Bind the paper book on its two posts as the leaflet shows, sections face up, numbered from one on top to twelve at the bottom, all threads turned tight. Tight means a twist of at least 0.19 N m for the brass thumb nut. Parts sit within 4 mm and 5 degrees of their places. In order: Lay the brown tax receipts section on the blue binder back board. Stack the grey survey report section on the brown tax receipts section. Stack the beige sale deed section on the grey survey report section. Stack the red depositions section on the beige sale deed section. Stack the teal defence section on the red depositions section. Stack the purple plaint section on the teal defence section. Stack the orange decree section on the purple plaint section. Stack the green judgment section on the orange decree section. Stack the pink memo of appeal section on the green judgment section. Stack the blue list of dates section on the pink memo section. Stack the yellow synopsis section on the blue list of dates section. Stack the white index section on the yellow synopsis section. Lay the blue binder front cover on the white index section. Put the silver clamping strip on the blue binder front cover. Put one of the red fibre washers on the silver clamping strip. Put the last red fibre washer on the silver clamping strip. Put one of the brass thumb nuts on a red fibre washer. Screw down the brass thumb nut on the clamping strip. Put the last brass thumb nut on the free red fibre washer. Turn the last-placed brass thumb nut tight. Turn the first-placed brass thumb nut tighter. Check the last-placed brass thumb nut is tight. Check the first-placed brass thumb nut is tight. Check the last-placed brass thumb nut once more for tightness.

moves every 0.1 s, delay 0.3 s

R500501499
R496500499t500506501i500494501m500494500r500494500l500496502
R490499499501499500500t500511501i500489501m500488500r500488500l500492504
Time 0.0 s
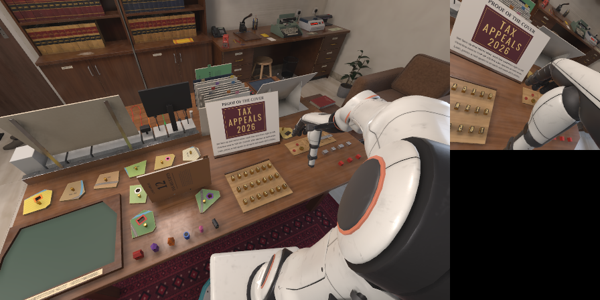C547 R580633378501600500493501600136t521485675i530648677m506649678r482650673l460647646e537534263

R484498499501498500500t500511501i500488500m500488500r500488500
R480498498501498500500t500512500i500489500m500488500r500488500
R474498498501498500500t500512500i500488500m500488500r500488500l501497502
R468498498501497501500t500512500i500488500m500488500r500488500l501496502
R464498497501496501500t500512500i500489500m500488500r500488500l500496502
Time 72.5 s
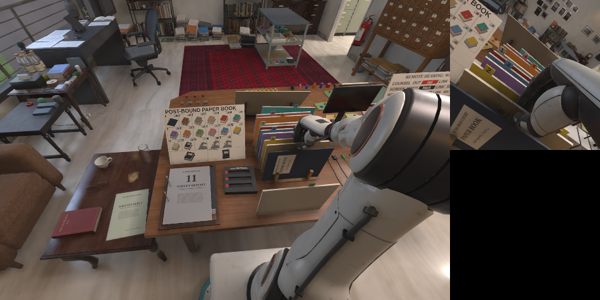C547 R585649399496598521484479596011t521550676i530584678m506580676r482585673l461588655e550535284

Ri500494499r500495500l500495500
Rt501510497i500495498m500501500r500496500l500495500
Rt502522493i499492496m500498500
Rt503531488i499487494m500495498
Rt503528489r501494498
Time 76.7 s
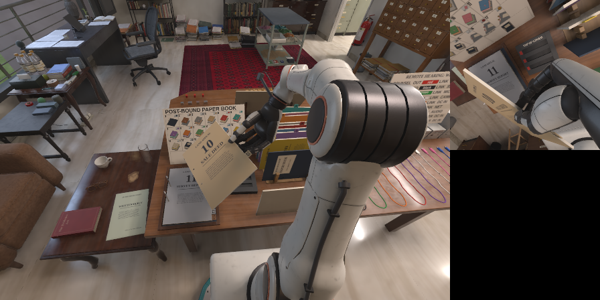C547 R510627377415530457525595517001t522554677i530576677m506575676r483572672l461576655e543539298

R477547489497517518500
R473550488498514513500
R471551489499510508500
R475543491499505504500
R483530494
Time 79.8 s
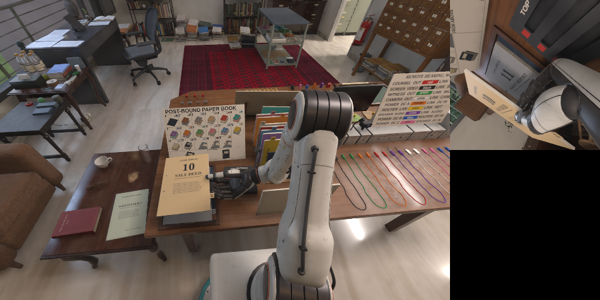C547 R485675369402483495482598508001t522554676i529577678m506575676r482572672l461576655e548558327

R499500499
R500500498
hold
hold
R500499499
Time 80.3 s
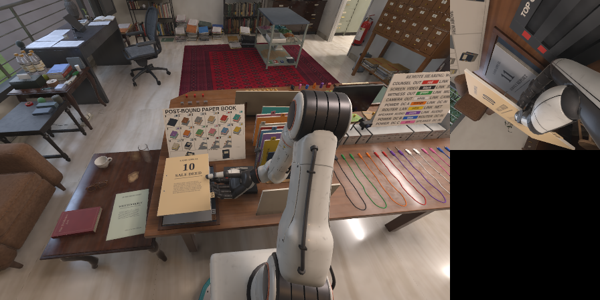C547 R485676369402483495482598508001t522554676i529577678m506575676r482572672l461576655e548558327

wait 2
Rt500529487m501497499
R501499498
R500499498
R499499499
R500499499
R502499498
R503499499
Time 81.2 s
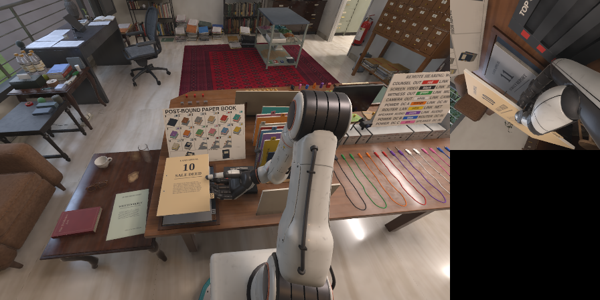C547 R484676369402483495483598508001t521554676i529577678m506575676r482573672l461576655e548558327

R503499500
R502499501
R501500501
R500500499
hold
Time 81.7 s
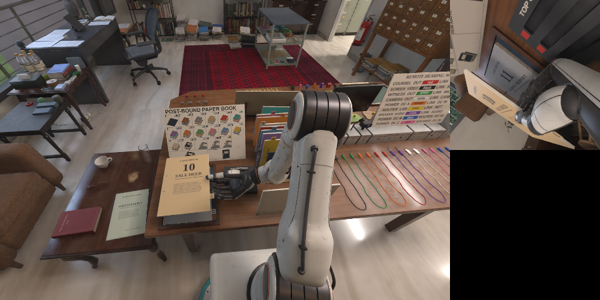C547 R485676369402483495483598508001t521554676i529577678m506576676r482573673l461576655e548558327

R501499498
hold
hold
R500501499501500492500t501522492i500489496m500497499
R499502499502500485500t500508498i500496499m500499500r500499500
R498502498502500482500t500499500i500501500m500501500r500501500l500501500
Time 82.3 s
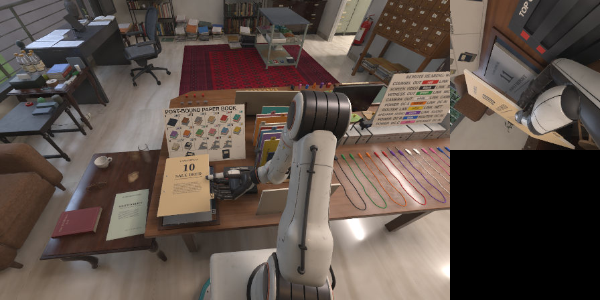C547 R485677369402483495483598508001t521554676i529577678m506576676r482573673l461576655e548559328

R497504498501500481500
R496504498501500481500l500501500
R495504498502500481500
R495504498502500481500t500497500i500503500m500504500r500503500l500504500
R496505498501500481500i500505499r500505500l500505500
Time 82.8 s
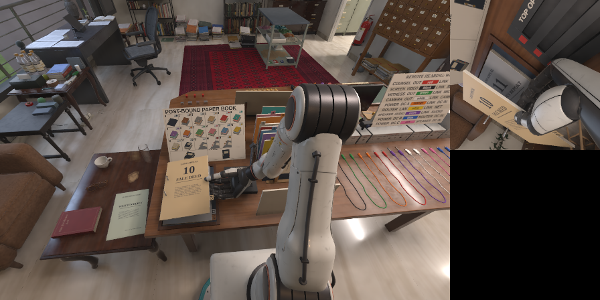C547 R484680369401509495508599511004t521552676i529578678m506577676r482574673l461577655e542549318

R495506498501500481500t500493500i500510500m500509501r499514501l500508500
R495506498501500481500t500498500i500506500m500504501r500511500l500508500
R495504499502500481500t500497500i500506500m499506501r501509499l500509500
R495502499502500481500t500498500i500504499m499504500r501503499
R494501499501499482500i501503499m499504500r500501500
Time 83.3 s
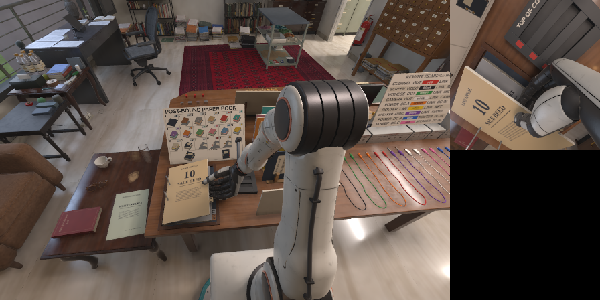C547 R482685369410543496542590513014t521549676i529585678m506583677r482582673l461583655e533542305

R495499499501499483500i501500499m500502500r500499500
R504498500501500487500i501498500m501500500
R517498502i500497500m500498500
R525498502i500497500r500499500
R527497502i500501500m500499500l500499500
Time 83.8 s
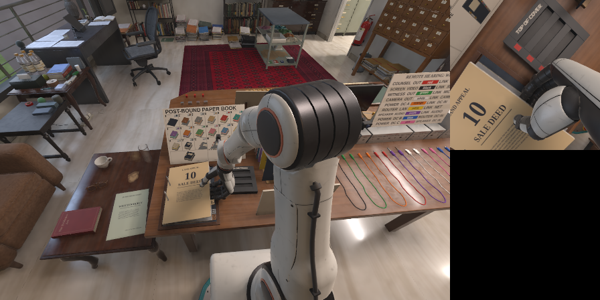C547 R481688369429570497569570516025t521545676i530593677m505591678r482590673l461592655e526539298

R521486504501496498500i500498501m500498500r500499500
R515471506501490494500t500501500i499501501m500499500r500499500l500499500
R513458510501485491500t500499500l500499500
R515451513502482489500t500502501i500496500m500498500r500498500l500499500
R519448516503480489500t500504499i500495499l500499500
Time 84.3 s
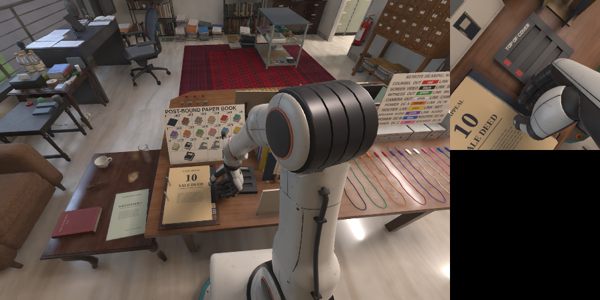C547 R492685370433574496573566518023t521545676i530591678m506589678r482589672l461591655e530538295

R522449518504480489500t500500501i500498500m500499500r500500501
R527454520504480490500t500501500i500499500r500499500l500499500
R531458522505480490500t500505499i500497500m500499500r500498500l500498500
R535463524506480490500t500502500i500497500m500498500
R538468525507480491500t500504499i500498499r500498500l500498500
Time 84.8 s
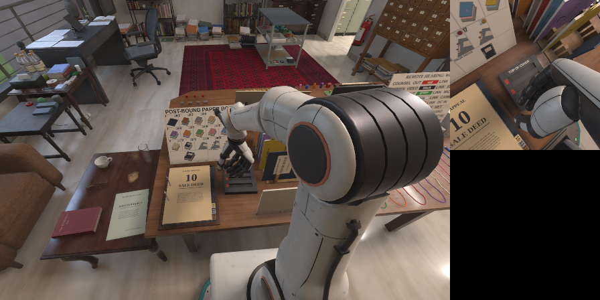C547 R503660377453586482574550545017t521548676i530586678m505586678r482587673l461590655e533534284

R541473526508480492500t500498501i500499500r500499500l500499500
R543475527509480492500t500501500i500499500r500499500l500498500
R544477527510481492500t500499500i500501500l500499500
R545478527510481493500t500502500i500499500m500499500r500499500l500499500
R545480526511481494500t501506498i500497499m500498499r500499500
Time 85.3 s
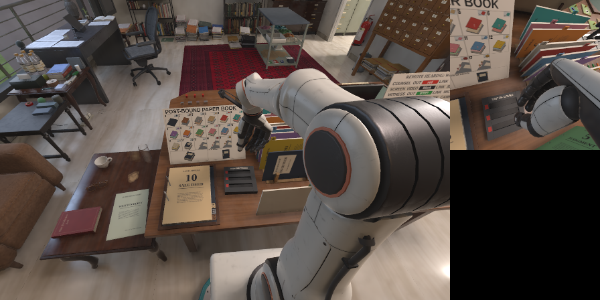C547 R524641390476595479558532575012t521550676i530584678m505584678r482584673l461587655e536533280

R546481527512481495500t500501500i500498500m500498500
R544485526511482496500t500503499m500499500
R542489525511483496500t499496502i500502501m500500501
R539494524511485497500t499500500i501500500m500499500
R536498523510486498500t500505498i500497499m500498499
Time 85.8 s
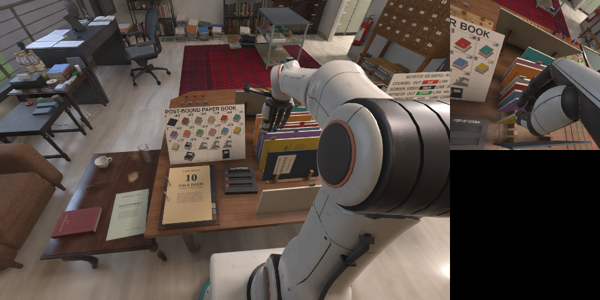C547 R549631406493599490528511595007t522554675i530581677m505583677r482583673l461586655e539533280

R534502523509487499500t500499500i500499500m500499500
R533506523509487500500t500497501
R530511523509488500500
R526516522507491500500
R520517518505495501500
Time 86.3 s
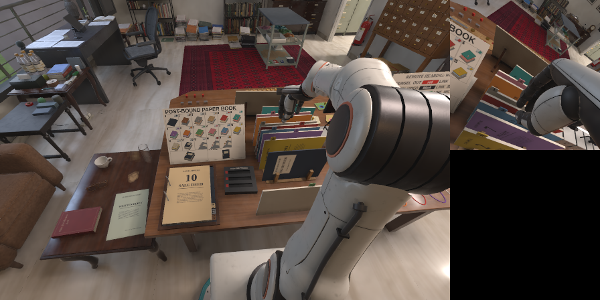C547 R570628420499600506498494600004t521555675i530580677m505581677r482583673l461586655e546536289

R513513512
R506508506
R501503502
hold
hold
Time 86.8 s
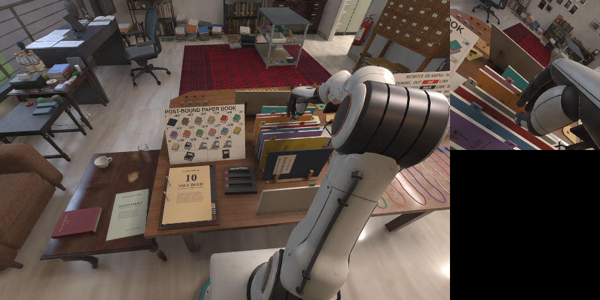C547 R582636431497599515484485598009t521551676i530581678m505582678r482583673l461586655e554542301

hold
R499500499499500499500
R499502499494499499500
R498505500489499498500
R498507500486500497500
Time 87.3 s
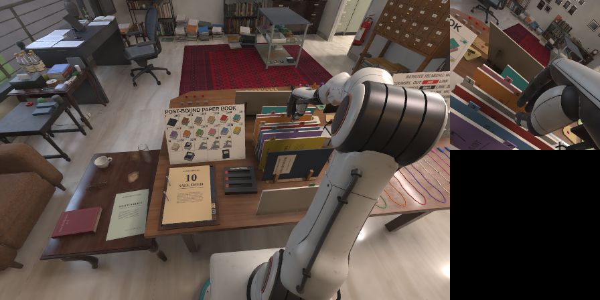C547 R583637432497599515485484598009t521551676i530581678m505582678r482583673l461586655e555542302

R498507500486500497500
R499507499488500497500
R500508499490500498500
R499510499494500499500
R499511500
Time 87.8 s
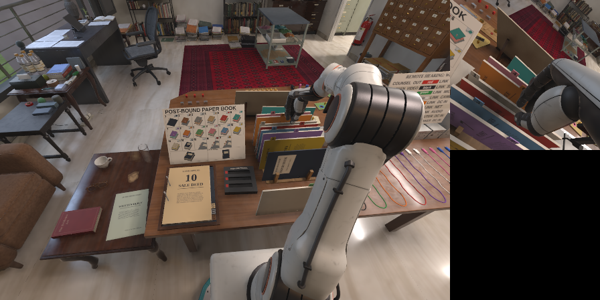C547 R582640431500600496484504599009t521551676i530581678m505582678r482583673l461586655e556546309

R499508501
R499504503502500500500m500501500
R499505501506500501500i500501500
R500507497510500502500m500503501
R500510494512500502500
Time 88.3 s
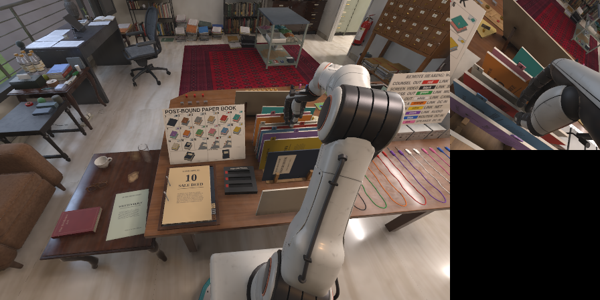C547 R582645431502599486484514598008t521551676i530581678m506580677r482583673l461586655e556550315

R500513494513500502500
R500516495514500503500t501501500
R500519496513500503500t501503500i500498500m500497500r500497500l500497500
R500516497508500501500t500504500i500498501m500496500r500495500l500495500
Ri500496500m500503502r500495500l500495500
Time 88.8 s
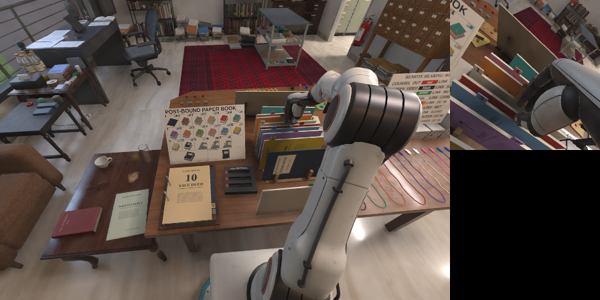C547 R582644432500600503484497599010t521551676i530582678m506582678r482583673l461586655e556545309

Rt500498500i500495500m500505502r500495500l500495500
Rt501500500i500499500m500503502r500496500l500496500
Rt501511497i499495498m500500501
Rt502522493i499490496m500498500
Rt503530488i499486494m500496498
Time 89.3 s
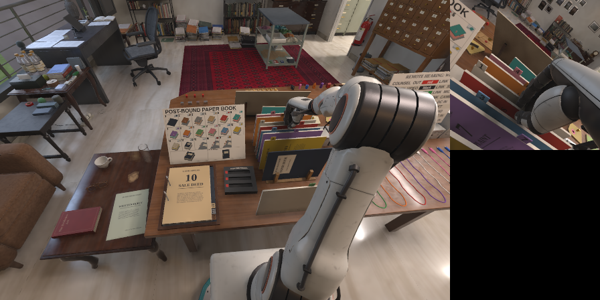C547 R582648431498599516484484597003t521553677i530578678m506577676r482577673l461580655e556544305

Ri499486494r501495498
Ri499485494m500495498l500499500
hold
hold
R501487500
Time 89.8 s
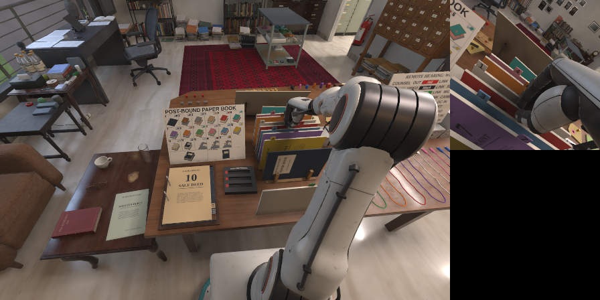C547 R582648431498599516483484597000t522556676i529578678m506576676r483574673l461577655e556544305

R501470499
R500457499
R500457499
R500467503504501501500
R500480505507500502500
R499495504506500501500
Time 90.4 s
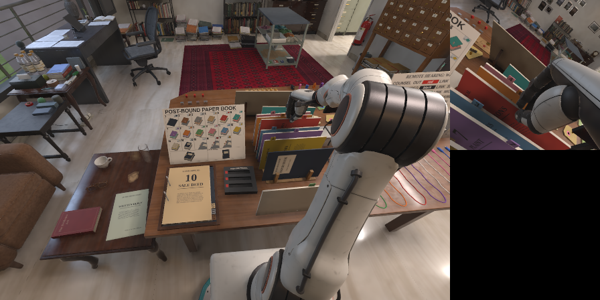C547 R582636431498599516483484597000t522556676i530578678m506577676r483574673l461576655e554542302

R499505502504500501500t501520492i499487495m500495498r500498499
R499507500t500507498i500496499m500498500r500499500
Rt500499500i500501500m500501500r500501500l500501500
Rt500499500i500501500m500501500l500502500
Rt500499500i500502500m500502500r500502500l500503500
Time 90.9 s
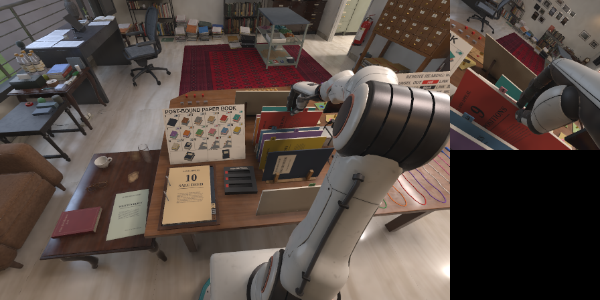C547 R582630434496597524484476596000t522556676i529578678m505577676r483573672l461576655e554541299

Rt500498500i500502500m500502500r500502500l500503500
Ri500502500m500503500r500503500
Rm500501500
Rt500499500i500501500m500501500r500504500l500503500
Rt499498500m500501500r500506500l500507500
